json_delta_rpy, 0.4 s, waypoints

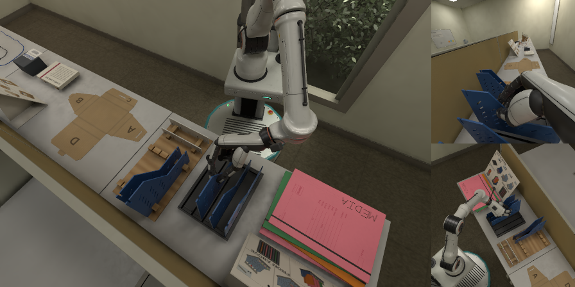R 693 -5 227, 65 -26 -71, -33 -94 5, 0, tips 21 57 176, 34 77 178, 9 78 178, -14 60 80, -31 60 72. Base. Camera 929 84 874, -47 -17 -86, -25 97 -5

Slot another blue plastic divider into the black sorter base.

{"arm": {"position": {"x": 0.7, "y": 1.2, "z": -15.0}, "rotation": {"roll": 0.8, "pitch": -1.0, "yaw": -0.9}, "thumb": {"thumb_x": 1.5, "thumb_y": 12.4, "thumb_z": -4.4}, "index": {"index_x": -1.6, "index_y": -6.3, "index_z": -2.8}, "middle": {"middle_x": -0.2, "middle_y": -4.9, "middle_z": -2.0}, "ring": {"ring_x": -0.3, "ring_y": 0.4, "ring_z": -0.4}, "little": {"little_x": 0.9, "little_y": -1.0, "little_z": 0.6}}}
